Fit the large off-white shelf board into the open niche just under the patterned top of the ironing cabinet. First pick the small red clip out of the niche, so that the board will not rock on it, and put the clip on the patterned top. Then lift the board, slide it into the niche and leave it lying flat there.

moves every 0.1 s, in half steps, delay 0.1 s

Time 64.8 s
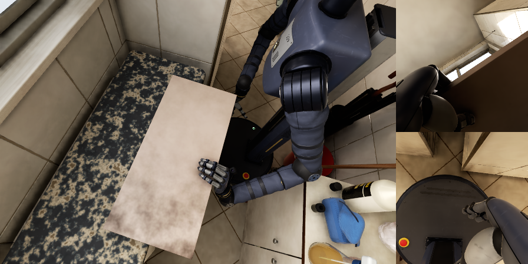C564 R584741395544570443447571546096t515488623i521606624m504606625r487607622l472604602e611667481 L522654294416465542463593505011t515473625i517447624m504447624r488450620l471446609e618663297

L550492382502496504500e481512508
L561490390i500516493l500500499e481510505
L565488404502496504500e481510505
L563488420502496504500e482510504
L560490438502496507500e483508502
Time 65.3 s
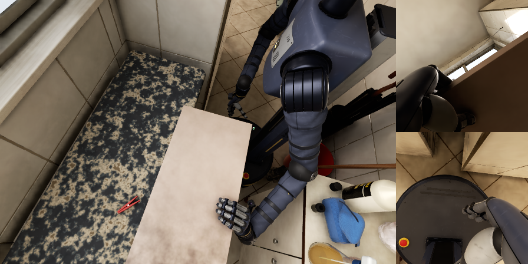C564 R584741395544570443447571546096t515488623i521606624m504606625r487607622l472604602e611667481 L537654264414469541467594502011t516473625i520447624m504448624r488450620l472446609e615664297

L552490452502496507500e484508501
L538490466t501450473i499515493m500499500e486506502
L525492481e488506503
L512492491e488504506
Li503518491m501508495e491504506
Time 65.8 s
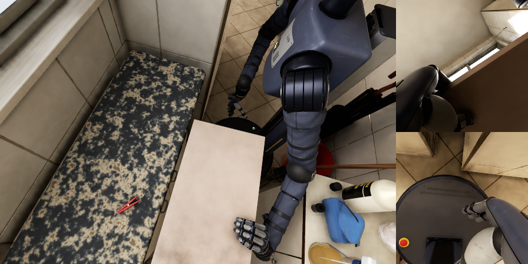C564 R584741395544570443447571546096t515488623i521606624m504606625r487607622l472604602e611667481 L548654253413470539468595501012t514473625i517447624m504447624r488449620l471446609e612665296

Le494504505
Li502517492e492504504
Li500514494m500505497e494504505
Li499512494l500501500e492504504
Li498511495e494506505
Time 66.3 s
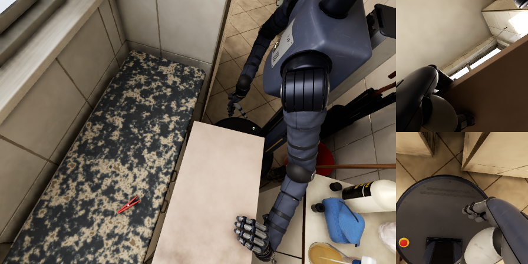C564 R584741395544570443447571546096t515488623i521606624m504606625r487607622l472604602e611667481 L547654253413470539468595501011t515474625i521448624m505449623r488450620l472445609e612664296

R502504501 L500496503i499513494e494510508
R502514501e500514500 L500504503e496520509
R502526501e500526500 L499518504e495532506
R500538503e500538500 L500532503e495544506
R500548503e501544498 L500542503502500507500i500515493l501501500e491550506
